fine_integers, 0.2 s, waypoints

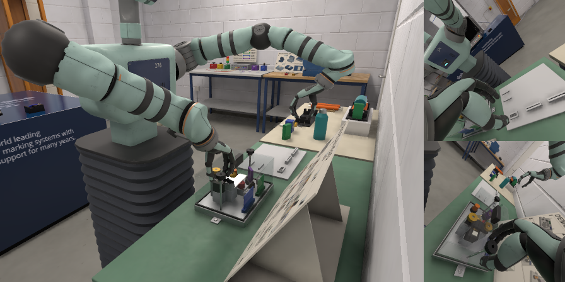R 399 -107 133, -1 -1 -100, 35 94 -1, 35, tips 13 16 105, 20 63 105, 6 64 105. L 511 301 213, 0 0 -100, 95 32 0, 35, tips 13 -15 104, 20 -63 106, 6 -63 105. Base. Camera 715 -652 469, -49 80 -36, 85 52 -2
39939,-10651,13271,-5577,-30872,167,3525,1260,1552,10464,2030,6315,10536,556,6358,10495,51092,30092,21256,18263,25549,37,3529,1305,-1527,10448,2001,-6293,10561,563,-6338,10505,0,0,0

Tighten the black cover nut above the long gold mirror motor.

40171,-10603,13335,-952,-31362,181,3520,1248,1531,10464,2031,6321,10534,557,6364,10491,51089,30115,21275,18258,25542,31,3492,1333,-1567,10476,2004,-6287,10563,567,-6332,10505,-10,-2,0
